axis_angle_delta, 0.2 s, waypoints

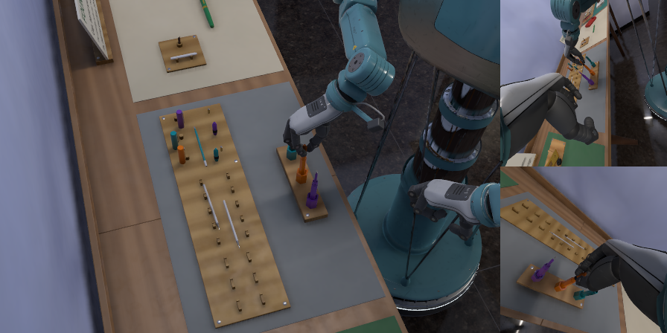R 378 -196 125, 1 1 -100, 70 -71 0, 0, tips 11 39 124, 22 52 125, 4 56 125. L 421 99 206, 0 0 -100, 0 100 0, 29, tips 16 -17 107, 16 -77 108, 6 -44 75. Base. Camera 1018 160 1097, -45 -35 -82, -62 79 0

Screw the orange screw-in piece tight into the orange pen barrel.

right position: 0.0 0.0 -0.1; rotation: -0.61 0.79 -0.04 0.5; gripper: 0.0; thumb: 0.5 0.7 -0.2; index: -0.1 -0.2 -0.1; middle: 0.0 -0.3 -0.1
left position: 0.0 0.0 0.0; gripper: 2.9; thumb: 0.0 0.1 0.0; index: 0.0 0.0 0.0; middle: 0.0 0.0 -0.1
base: 0.0 0.0 0.0
